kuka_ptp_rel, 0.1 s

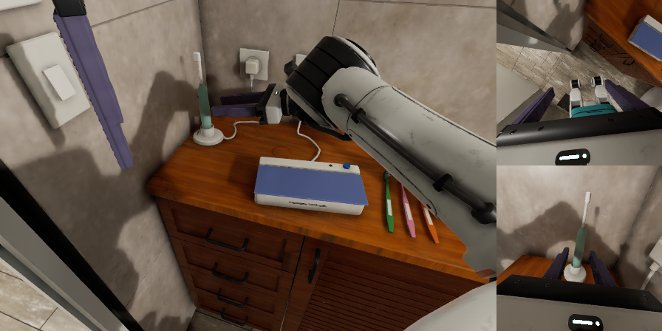R joints 97 0 133 59 136 87 58, 722 -253 113, 67 71 -20, 73 -68 0, 52. L joints 135 20 -94 93 -47 99 -105, 355 50 303, 0 0 -100, 0 -100 0, 128. Torso joints 328. Camera 145 -38 444, 67 -34 -66, -45 -89 0

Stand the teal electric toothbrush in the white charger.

R: PTP_REL {A1 1.44, A2 0.22, A3 -0.74, A4 2.60, A5 -0.78, A6 2.10, A7 -0.45}
